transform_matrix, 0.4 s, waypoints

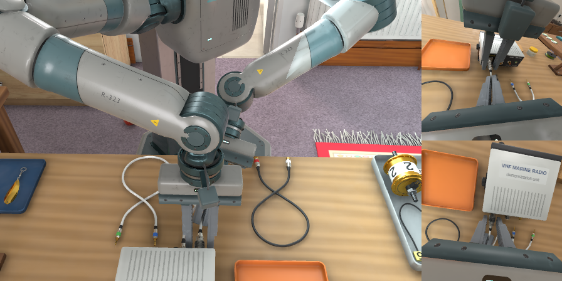R 565 -445 55, 8 -9 -99, -64 -77 2, 26. L 523 -409 49, 44 -70 -57, -65 -68 34, 4. Camera 880 -677 677, -56 46 -69, 63 78 0
right matrix: 0.762 -0.643 0.078 0.565 -0.637 -0.765 -0.094 -0.445 0.120 0.022 -0.992 0.055; gripper: 0.026
left matrix: 0.627 -0.645 0.436 0.523 -0.219 -0.683 -0.697 -0.409 0.747 0.342 -0.570 0.049; gripper: 0.004

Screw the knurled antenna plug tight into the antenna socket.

right matrix: 0.807 -0.505 -0.306 0.566 -0.583 -0.597 -0.551 -0.443 0.095 0.623 -0.776 0.055
left matrix: 0.628 -0.644 0.438 0.523 -0.217 -0.685 -0.696 -0.409 0.748 0.342 -0.569 0.049; gripper: 0.000
